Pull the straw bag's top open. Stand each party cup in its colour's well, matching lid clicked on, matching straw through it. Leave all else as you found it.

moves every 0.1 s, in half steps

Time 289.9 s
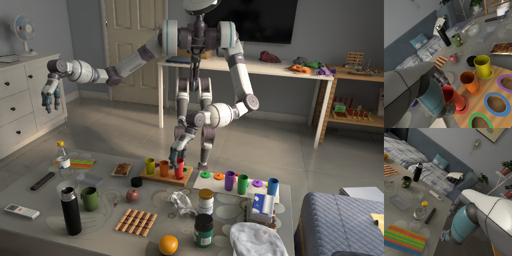C524 R305652646500600493481493402026t521525653i522590654m509554593e360635768 L488709603500600500557500582045t522476653i530410655m505410655e592656697

L498524499
L500520500
L500514500
hold
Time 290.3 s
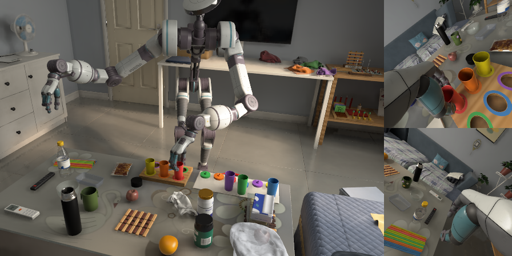C524 R305652646500600493481493402026t521525653i522590654m509554593e360635768 L488714603500600500557500582045t522476653i530410655m505410655e591657698

hold
hold
L500508500
L500514500t500493499i500505499
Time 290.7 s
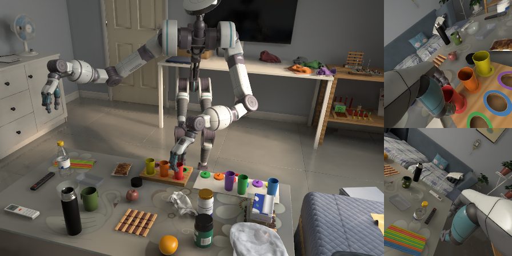C524 R305652646500600493481493402026t521525653i522590654m509554593e360635768 L488715603500600500557500582045t522476653i530410655m505410655e591657698

Lt500498500i500502500m500501500
L500502500t500501500i500499500m500499500
hold
Li500499500m500499500
Lt500501500i500499500m500498500
Lt500503500i500497500m500497500
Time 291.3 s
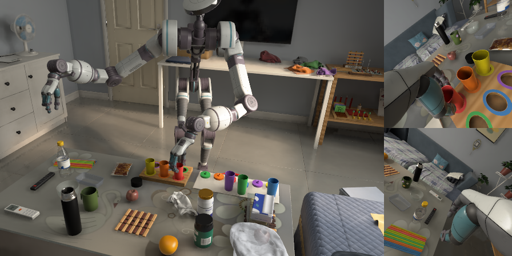C524 R305652646500600493481493402026t521525653i522590654m509554593e360635768 L488716603500600500557500582049t521478653i530408655m505409655e590657698

Lt500507500i500493500m500492500
hold
Lt500504500
Lt500501500m501498500
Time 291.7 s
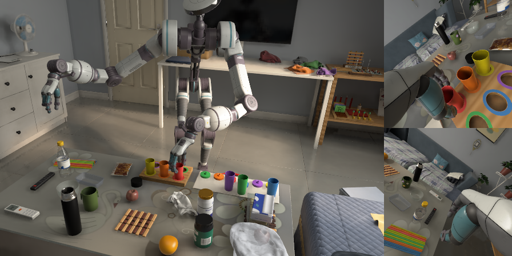C524 R305652646500600493481493402026t521525653i522590654m509554593e360635768 L488716603500600500557500582063t521484653i530401655m505401655e590657698

Lt500499500
Lt500499500
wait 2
L500490500
L500478500t500501500i500498500m500499500
L501462498t500503500i500497500m500497500
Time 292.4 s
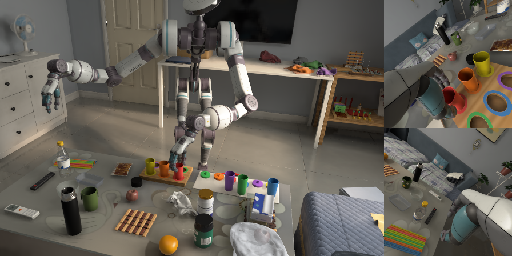C524 R305652646500600493481493402026t521525653i522590654m509554593e360635768 L488713603500600500557500582063t521484653i530400655m506400655e591657698

L505450498
L517446494
L535452492500496500500e531480490
L559466484500494500500
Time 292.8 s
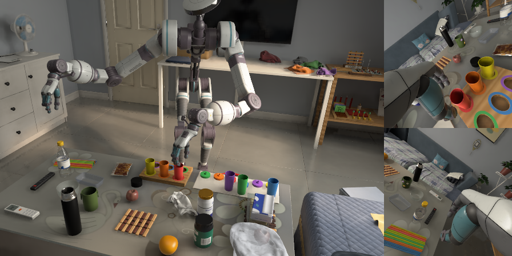C524 R305652646500600493481493402026t521525653i522590654m509554593e360635768 L493702601500600499556501583067t521486653i530398655m506398655e595654696

L575478477502492501500
L591494474502492501500
L596498472500492500500
L599500471500490500500
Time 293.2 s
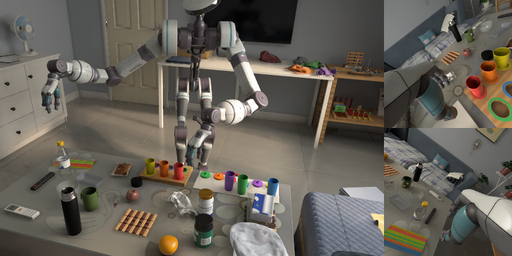C524 R305652646500600493481493402026t521525653i522590654m509554593e360635768 L513700595500600500550501586067t521486653i530398655m506398655e606651698

L599500469500490500500e552482511
L600502471500490500500e552480511
L601500469500490500500
L599500471500490500500
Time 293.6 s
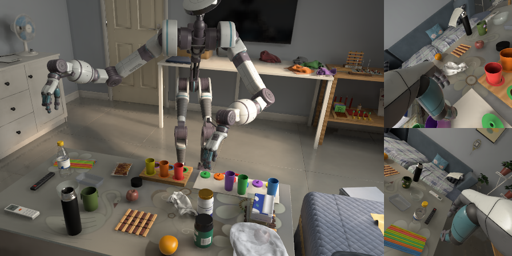C524 R305652646500600493481493402026t521525653i522590654m509554593e360635768 L534700589499600500544500590067t521486653i530398655m506398655e617647701

L599500471500490500500
L599500471501490498500
L599502471501490498500
L599502471500490500500e538478508
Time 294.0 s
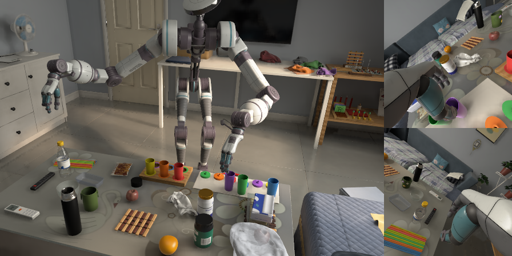C524 R305652646500600493481493402026t521525653i522590654m509554593e360635768 L555700583500600500537500593067t521486653i530398655m506398655e624644704

L596504472500492500500
L586504475498492499500
L569508481500494500500
L545510487500496500500
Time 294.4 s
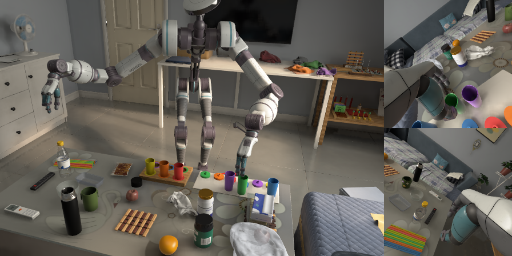C524 R305652646500600493481493402026t521525653i522590654m509554593e360635768 L572701578499600500533500595067t521486653i530398655m506398655e630640705

L529508492
L514506497
hold
hold
hold
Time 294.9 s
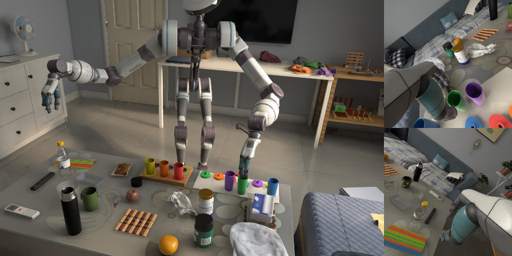C524 R305652646500600493481493402026t521525653i522590654m509554593e360635768 L575702577500600500532500595067t521486653i530398655m506398655e631640705

L496514499
L494528498t500497500i500502500m500502500
L496546499t500498500i500501500m500501500
L498554499t500494500i500503500m500502499
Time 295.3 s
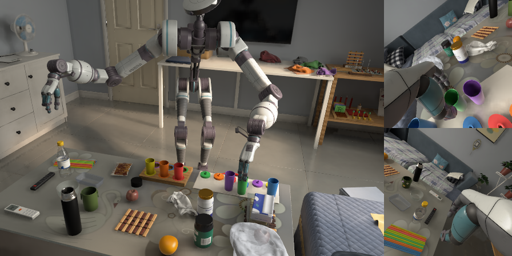C524 R305652646500600493481493402026t521525653i522590654m509554593e360635768 L574709577500600500532500595064t521484653i530399655m506399655e629641705

L497548501t500498500m500503500
L500530500t500497500m500502500
L501514498t500501500m500501500
hold
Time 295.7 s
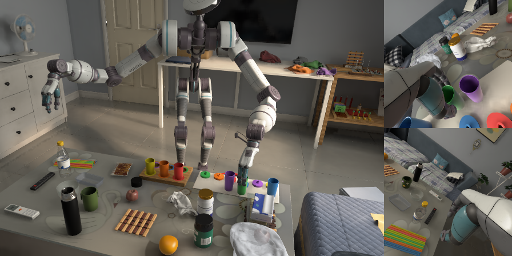C524 R305652646500600493481493402026t521525653i522590654m509554593e360635768 L574715577500600500532500595060t521482653i530401655m506401655e626644705

Lt500501500
Lt500499500i500502500m500502500
Lt500495500i500505500m500505500
Li500505500
Lt500496500i500505500m500505500
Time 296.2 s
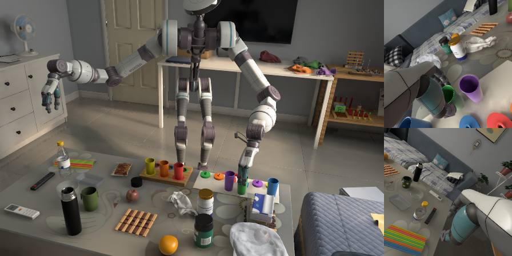C524 R305652646500600493481493402026t521525653i522590654m509554593e360635768 L574715577500600500532500595052t521478653i530406655m506406654e626644705

Lt500496500i500506500m500505500
Lt500496500i500506500m500505500
Lt500501500i500502500m500505500
Lm500505500
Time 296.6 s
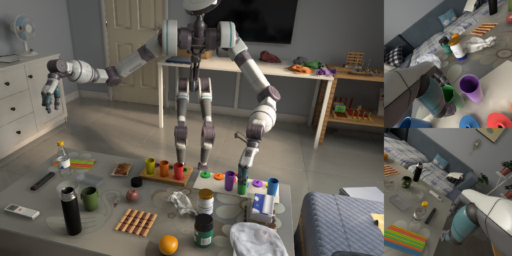C524 R305652646500600493481493402026t521525653i522590654m509554593e360635768 L574715577500600500532500595047t521478653i530409655m506412655e626644705

Lm500505500
Lt500498500i500502500m499500500
Lt500493499i500505499m500500499
Lt500489499i500507499m500501499
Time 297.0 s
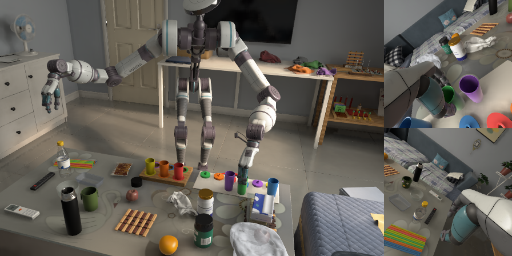C524 R305652646500600493481493402026t521525653i522590654m509554593e360635768 L574715577500600500532500595046t521478653i530411655m506413654e626644705

Lt501489498
hold
Lt501489498i499508498m500504499
Lt501490499
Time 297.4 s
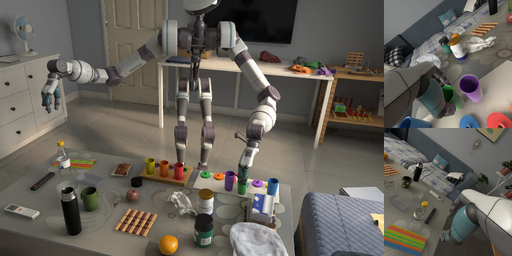C524 R305652646500600493481493402026t521525653i522590654m509554593e360635768 L574715577500600500532500595044t521477653i530411655m506413654e626644705

hold
L500498500
L500486500
L500470500e511486498
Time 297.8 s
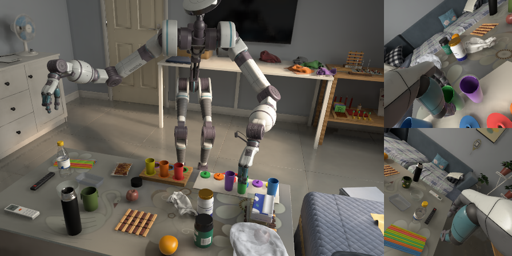C524 R305652646500600493481493402026t521525653i522590654m509554593e360635768 L574713577500600500532500595044t521477653i529411654m506414654e627644705

L500446500e518480496
L500426500e523476496
L496410505e526474495
L486404510e524472494
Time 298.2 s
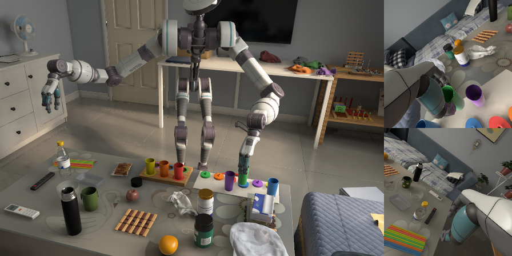C524 R305652646500600493481493402026t521525653i522590654m509554593e360635768 L573697578500600499532501595044t521477653i529411654m506414654e631639705

L470414519500506500500
L451434529500512500500
L429462542502518501500
L413482549502524501500
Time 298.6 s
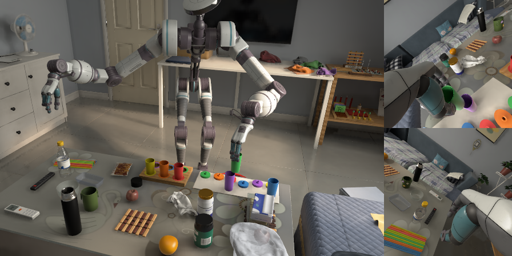C524 R305652646500600493481493402026t521525653i522590654m509554593e360635768 L561685585500600499541501591044t521477653i529411654m506414654e634636704

L405494554502528501500
L402498557502528501500
L401500559502528501500
L401502559500530500500e481508489
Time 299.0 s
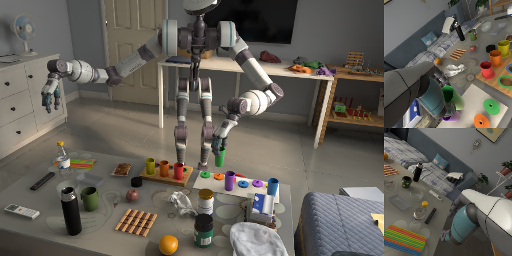C524 R305652646500600493481493402026t521525653i522590654m509554593e360635768 L540684597500600500559500580044t521477653i529411654m506414654e630639704

L402500557500530500500
L402500557502528501500
L402500557502528501500
L402500557502528501500
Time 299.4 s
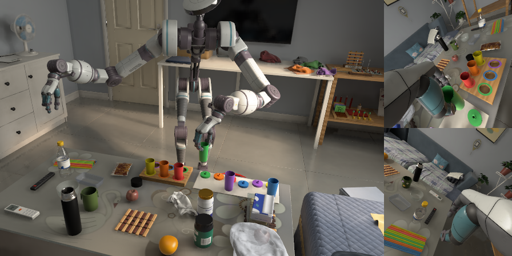C524 R305652646500600493481493402026t521525653i522590654m509554593e360635768 L519684609500600499575500566044t521477653i529411654m506414654e624641701

L402500557500528500500
L404502556499528502500
L415512550501526503500
L429526542502520501500e464512487
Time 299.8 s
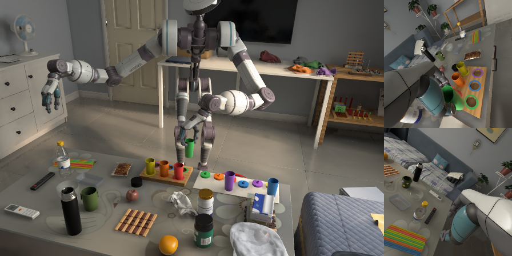C524 R305652646500600493481493402026t521525653i522590654m509554593e360635768 L499686620500600500587500550044t521477653i529411654m506414654e615645697

L448548530502514501500
L468562516500508500500
L486570508500504500500
L495566502
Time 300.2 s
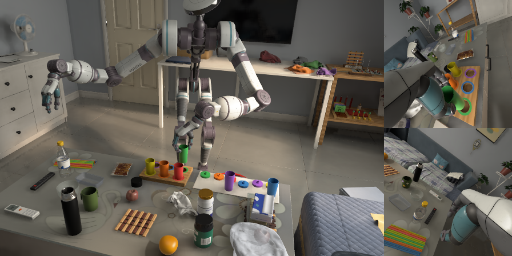C524 R305652646500600493481493402026t521525653i522590654m509554593e360635768 L493700624501600500589499545044t521477653i529411654m506414654e610649698

L500550500
L500532500499500502500
L502514501t500489498i500507499m500502499
hold
